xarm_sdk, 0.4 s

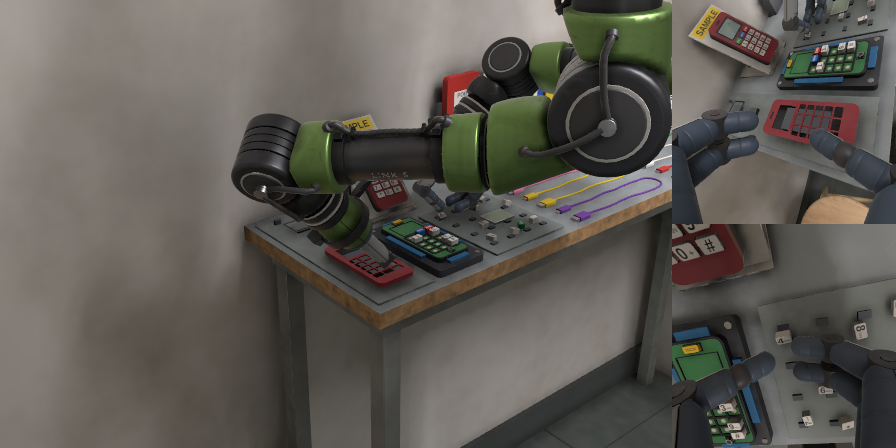R 454 -7 21, 14 7 -99, -12 -99 -9, 13, tips 0 -16 129, 12 14 130, -12 14 130. L 396 221 84, 55 -66 -52, -80 -24 -54, 40, tips 0 29 130, 12 -28 131, -12 -28 131. Base. Camera -349 811 534, 72 -54 -42, -61 -79 -3
right.set_servo_cartesian([454.4, -6.7, 20.5, -174.7, -7.5, -7.9])
right.set_gripper_position(86)
right.move_thumb(0.0, -15.6, 129.1)
right.move_index(11.5, 14.2, 130.4)
right.move_middle(-11.5, 14.3, 130.2)
left.set_servo_cartesian([396.3, 220.8, 83.8, -133.5, -41.3, -108.3])
left.set_gripper_position(272)
left.move_thumb(0.0, 29.4, 129.9)
left.move_index(11.5, -28.3, 130.8)
left.move_middle(-11.5, -27.8, 130.8)
base.move(0.0, 0.0, 0.0)

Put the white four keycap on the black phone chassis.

right.set_servo_cartesian([458.1, -6.7, 5.4, -174.9, -8.8, -8.6])
right.set_gripper_position(74)
right.move_thumb(0.0, -13.7, 129.2)
right.move_index(11.5, 12.3, 130.5)
right.move_middle(-11.5, 12.2, 130.2)
left.set_servo_cartesian([396.1, 220.9, 83.7, -133.5, -41.4, -108.3])
left.move_thumb(0.0, 29.7, 130.0)
left.move_index(11.5, -28.4, 130.8)
left.move_middle(-11.5, -27.6, 131.1)
base.move(0.1, -0.1, 0.0)
